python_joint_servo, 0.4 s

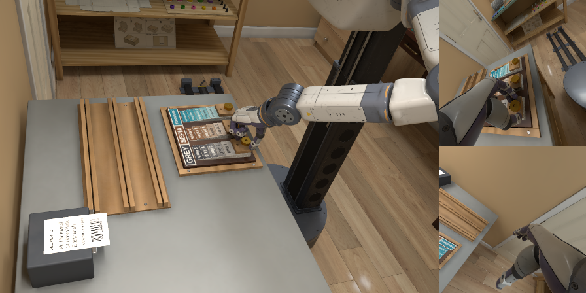R joints 92 41 -79 120 -118 92 -104, 520 -115 358, 0 0 -100, 100 0 0, 96, tips 15 -12 123, 21 106 124, 4 106 125, -13 107 122, -28 104 102. L joints 61 71 -102 115 83 -26 -32, 381 235 48, -1 1 -100, -37 93 2, 32, tips 15 -23 125, 24 -70 126, 6 -70 125, -10 -40 66, -22 -39 60. Torso joints 806. Camera 799 936 731, -33 -67 -67, -94 29 17
right.servo_j([1.612, 0.723, -1.378, 2.092, -2.065, 1.600, -1.823])
right.gripper.move(0.096)
right.move_thumb(0.015, -0.012, 0.123)
right.move_index(0.021, 0.106, 0.124)
right.move_middle(0.004, 0.106, 0.125)
right.move_ring(-0.013, 0.107, 0.122)
right.move_little(-0.028, 0.104, 0.102)
left.servo_j([1.067, 1.242, -1.785, 2.007, 1.452, -0.455, -0.557])
left.gripper.move(0.032)
left.move_thumb(0.015, -0.023, 0.125)
left.move_index(0.024, -0.070, 0.126)
left.move_middle(0.006, -0.070, 0.125)
left.move_ring(-0.010, -0.040, 0.066)
left.move_little(-0.022, -0.039, 0.060)
torso.move(0.806)

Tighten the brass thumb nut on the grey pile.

right.servo_j([1.611, 0.723, -1.379, 2.092, -2.067, 1.598, -1.824])
left.servo_j([0.625, 1.274, -1.372, 2.145, 0.628, -0.541, 0.472])
left.move_middle(0.006, -0.071, 0.125)
left.move_little(-0.021, -0.039, 0.060)
